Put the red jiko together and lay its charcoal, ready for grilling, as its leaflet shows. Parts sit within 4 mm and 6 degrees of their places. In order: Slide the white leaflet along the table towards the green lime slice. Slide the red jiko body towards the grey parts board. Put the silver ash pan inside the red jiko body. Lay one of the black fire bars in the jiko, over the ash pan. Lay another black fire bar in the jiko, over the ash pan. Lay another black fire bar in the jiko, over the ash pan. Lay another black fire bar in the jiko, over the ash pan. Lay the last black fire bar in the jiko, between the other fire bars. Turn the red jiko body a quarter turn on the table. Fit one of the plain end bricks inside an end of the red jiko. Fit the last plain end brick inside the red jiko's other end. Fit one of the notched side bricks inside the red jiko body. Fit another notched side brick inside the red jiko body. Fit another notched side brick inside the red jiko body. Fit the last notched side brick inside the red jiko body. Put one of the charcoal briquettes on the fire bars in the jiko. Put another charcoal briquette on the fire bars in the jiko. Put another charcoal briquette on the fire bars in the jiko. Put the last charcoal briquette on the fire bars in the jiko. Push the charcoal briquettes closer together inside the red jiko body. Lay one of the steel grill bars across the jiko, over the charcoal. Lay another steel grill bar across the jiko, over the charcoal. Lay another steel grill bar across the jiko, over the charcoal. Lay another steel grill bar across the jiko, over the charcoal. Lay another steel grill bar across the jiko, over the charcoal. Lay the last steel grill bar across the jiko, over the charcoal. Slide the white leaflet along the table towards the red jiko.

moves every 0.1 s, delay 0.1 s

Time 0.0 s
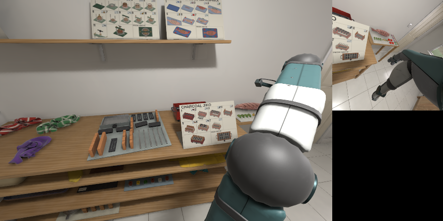C527 R612561365499600501571500570096t515488623i521606624m504606625e535534282 E477528

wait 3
Re499496499
hold
R500501500e498492498
Re498491498
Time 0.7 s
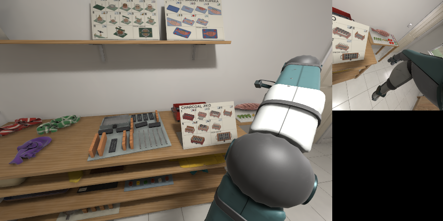C527 R612562365499600501571500570096t515488623i521606624m504606625e535534281 E477528

Re498488498
Re498488498
Re498487498
Re498486498
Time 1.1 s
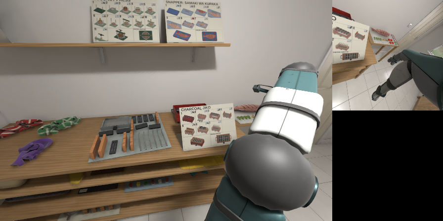C527 R612567365499600501571500570096t515488623i521606624m504606625e534535281 E477528

Re498484498
Re498483498
Re498481498
Re498480498
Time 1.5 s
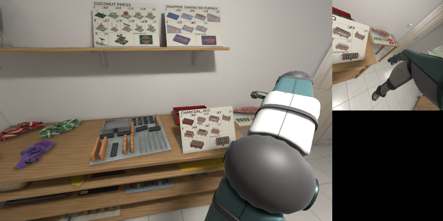C527 R612573365499600501571500570096t515488623i521606624m504606625e533535280 E477528

Re498479498
Re499479499
Re499478499
Re499478499
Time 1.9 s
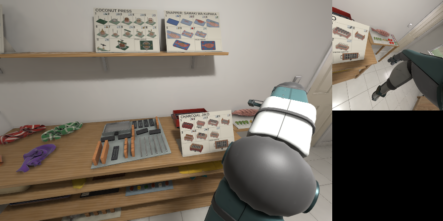C527 R612581365499600501571500570096t515488623i521606624m504606625e532535279 E477528

Re500478500
Re500478500
Re501478501
Re501478501
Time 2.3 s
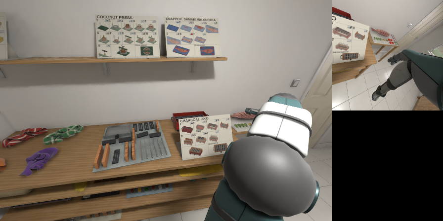C527 R612591365499600501571500570096t515488623i521606624m504606625e532535279 E477528

Re501478501
Re502478502
Re502478502
Re503478503
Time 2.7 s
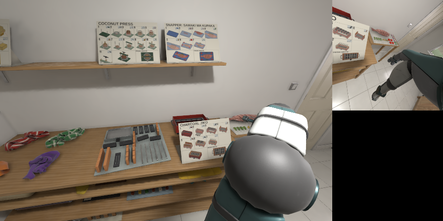C527 R612600365499600501571500570096t515488623i521606624m504606625e533535280 E477528

Re503478503
Re503479504
Re504479504
Re504479504
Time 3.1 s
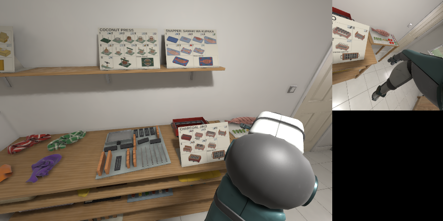C527 R612609365499600500571500570096t515488623i521606624m504606625e534535281 E477528

Re504479504
Re505480505
Re505480505
Re505480506
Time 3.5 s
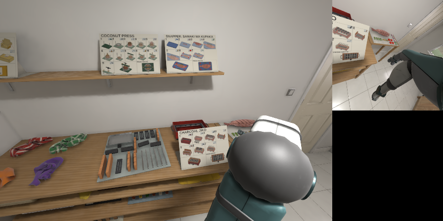C527 R612618365499600501571500570096t515488623i521606624m504606625e536536283 E477528

Re506480506
Re506480506
Re506481506
R500499500e506483506
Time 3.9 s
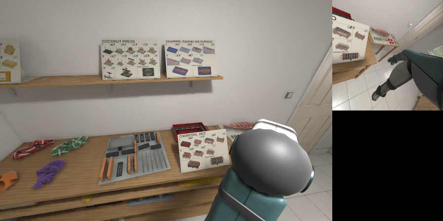C527 R612627365499600500571500570096t515488623i521606624m504606625e538536285 E477528

Re505486505
Re504489504
Re503491503
Re503492503
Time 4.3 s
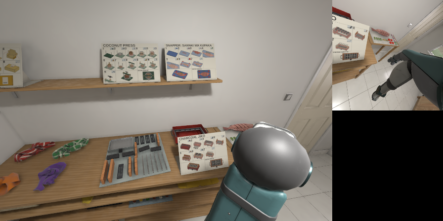C527 R612633365499600500571500570096t515488623i521606624m504606625e541536287 E477528

Re503493503
hold
R500499500e501496501
Re501496501
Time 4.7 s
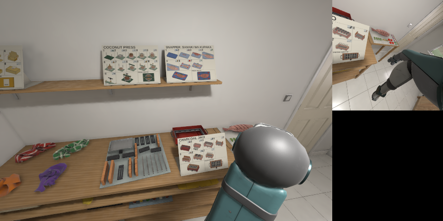C527 R612635365499600500571500570096t515488623i521606624m504606625e542536289 E477528

hold
hold
hold
hold
B501500502
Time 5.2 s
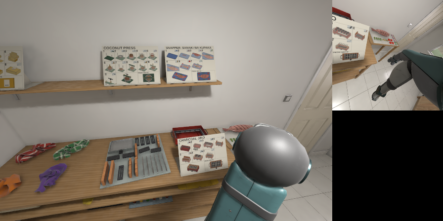C527 R612636365499600501571500570096t515488623i521606624m504606625e542536289 E477528

B504500508
B508500519
R499500501 B512500531
B517501542
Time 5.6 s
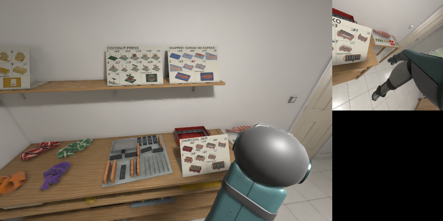C527 R612636365499600501571500570096t515488623i521606624m504606625e542536288 E477528

B521501551
R499500501 B525501559
B528502566
B531502574
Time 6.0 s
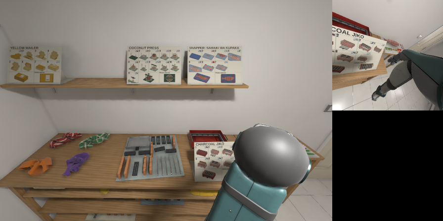C527 R612636366499600501571500570096t515488623i521606624m504606625e543536287 E477528

B532502578
B534503581
R499499500 B535503585
B535503584
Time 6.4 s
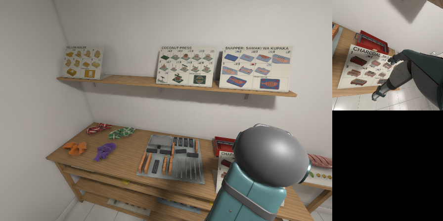C527 R612636366499600501571500570096t515488623i521606624m504606625e543536287 E477528

B535503582
B534503580
R500500500 B532503577
B530502571
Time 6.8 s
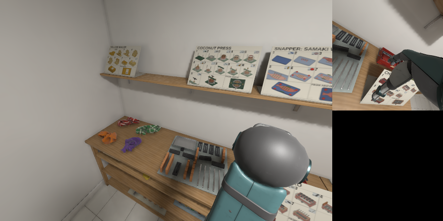C527 R612636365499600501571500570096t515488623i521606624m504606625e543536287 E477528

B527502564
B524502557
B520502550
R500500499 B517501539
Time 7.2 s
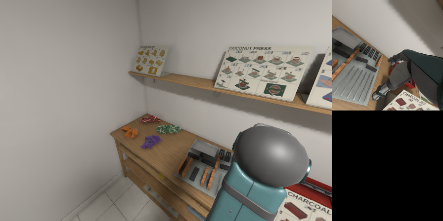C527 R612636365499600501571500570096t515488623i521606624m504606625e543536288 E477528

R500500499 B512501527
R501500499 B507501518
R501499499 B503501507
B502501497
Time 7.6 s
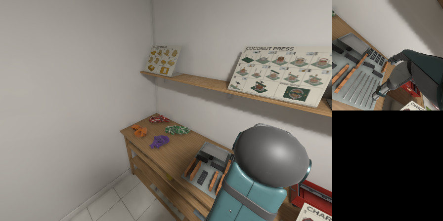C527 R612636365499600500571500570096t515488623i521606624m504606625e542536288 E477528

B503501485
B505501474
R500500500 B507500463
R501500500 B509500452
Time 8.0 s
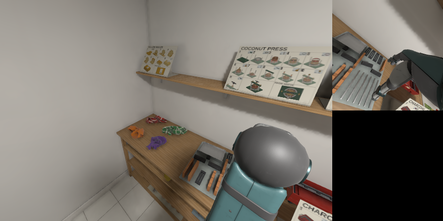C527 R612636365499600501571500570096t515488623i521606624m504606625e542536289 E477528

R501500500 B511500442
R501500500 B513500434
B515500427
B516500421
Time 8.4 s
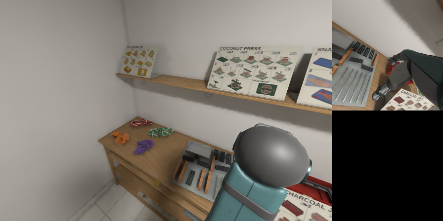C527 R612636365500600500571500570096t515488623i521606624m504606625e542536288 E477528

B516499416
B517499412
R501500499 B518499410
B518499410
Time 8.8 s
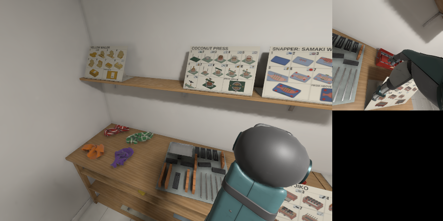C527 R612636365499600500571500570096t515488623i521606624m504606625e542536288 E477528

B517499410
B517499414
B516499419
B515499424
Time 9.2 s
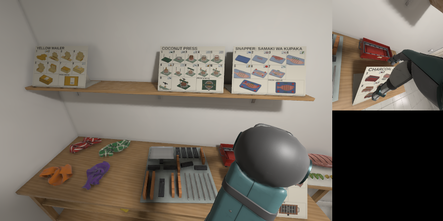C527 R612636365500600500571500570096t515488623i521606624m504606625e542536288 E477528

B514499431
R500500500 B512500440
B510500450
B508500460
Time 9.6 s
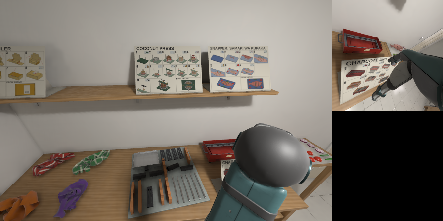C527 R612636365499600500571500570096t515488623i521606624m504606625e542536288 E477528

B506500471
R500500500 B504500483
R499500500
hold
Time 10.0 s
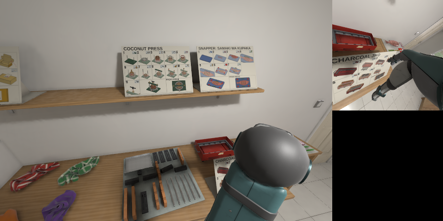C527 R612636365499600500571500570096t515488623i521606624m504606625e542536289 E477528

hold
hold
B500500500
E493512
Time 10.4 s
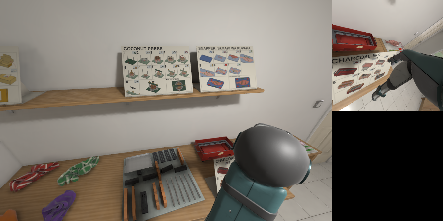C527 R612636365499600501571500570096t515488623i521606624m504606625e542536289 E477528

E478538
E460568
E448588
E448586
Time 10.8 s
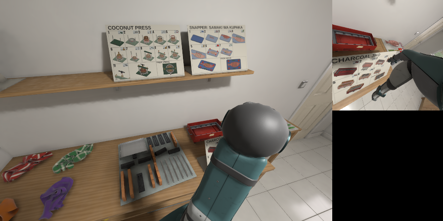C536 R599633377499600500564500577096t515488623i521606624m504606625e536533295 E471538

E462563
hold
hold
hold
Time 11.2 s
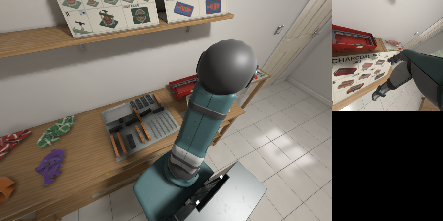C551 R574628396499600500551500586096t515488623i521606624m504606625e526528304 E462552

hold
hold
hold
R490504507496493499500t500503501i500497501m500496500
R479510514491484497500t500512501i500488501m500488500
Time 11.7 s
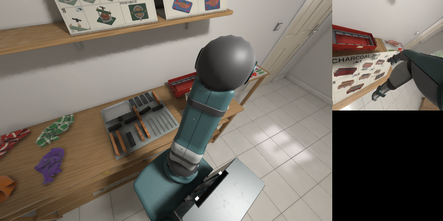C552 R573628396499600500550500586096t515488623i521606624m504606625e525528305 E462553

R468516522487475495500m500488500
R461518527484470494500t500512500i500489500m500488500
R455520530483466494500t500511500i500489500m500488500
R452521531483464494500t500512500i500488500m500488500
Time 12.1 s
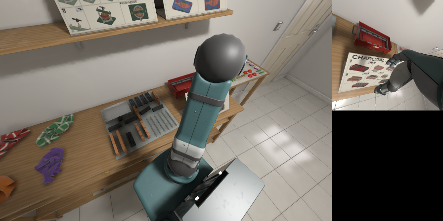C552 R561634405510598482517516597074t515502624i521591626m504591625e526531313 E462553

R452522530484464495500t500513500i500489500m500488500
R453521528485466495500t500511500i500489500m500488500
R460517524488471496500t500510500i500488500m500488500
R469513518491478497500t500509500i500492500m500493500
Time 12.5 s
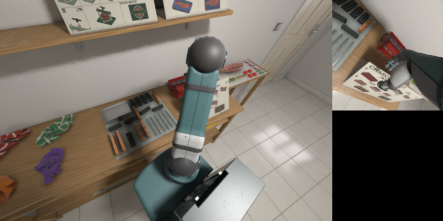C552 R543643416529591470471538588044t515517625i521576626m504576625e524539330 E462553

R482507510495488499500t500508500i500494500m500495500
Rt500503500m500496500
R498500500t500499500m500499500
Rt500504499i500495499m500498499
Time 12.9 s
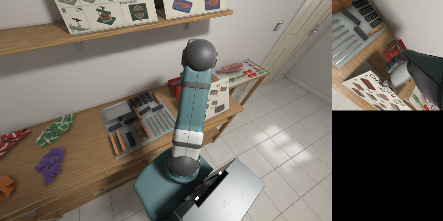C552 R538645419535588469459544580029t515524625i521568626m504568625e522544337 E462553

Rt500501500i500499500m500499500
Rt500504499i500497499m500498499
R502505497t500500501i500502500m500500501
R504514493t500500501
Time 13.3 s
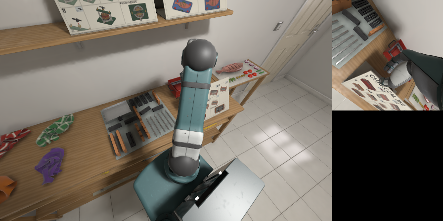C552 R537645419535588470459544580024t515527624i521565625m504567625e522544337 E462553

R506521489t500499500
R507523488500499499500
R505518490m500500499
R503509495
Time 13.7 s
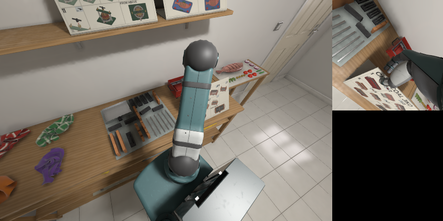C552 R540654415536588470459544580026t515526624i521567625m504568626e523544338 E462553

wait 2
R500500500
Rt500504500i500496500m500496500
hold
Rt500504500i500495500m500496500
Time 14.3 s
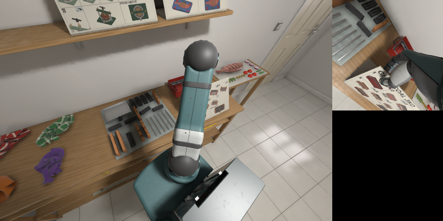C552 R540655414536588470459544580025t515527624i521567625m504567625e523544338 E462553

Rt500504500i500495500m500496500
Ri500495500m500496500
Rt500503500i500495500m500496500
Rt500504500i500495500m500496500
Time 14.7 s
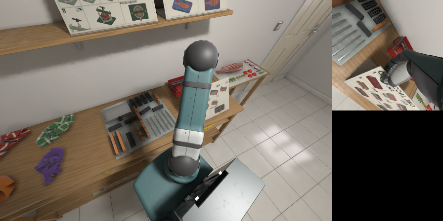C552 R540655414536588470459544580014t515532624i521560625m504561625e523544338 E462553

Rt500504500i500495500m500496500
Rt500504500i500495500m500496500
Rt500504500i500495500m500495500
Rt500504500i500496500m500495500
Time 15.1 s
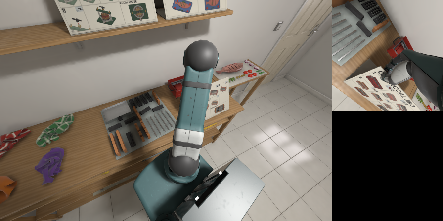C552 R540655414536588470459544580004t515536624i521554626m504556625e523544338 E462553

R506500503t499500500i500498500m500498500
R516500508t500506498i500495498m500500499
R525501512500501499500t501512496i499492496m500498498
R529501514t501516494i499490495m500497498
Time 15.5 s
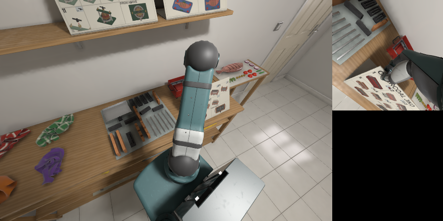C552 R543655416537588470459544580001t515537625i521552626m504553625e525545339 E462553

R530500514500500499500
R530500514i499489496m500496499
R530500514500499499500m500496498
R530500514500500499500i498488495
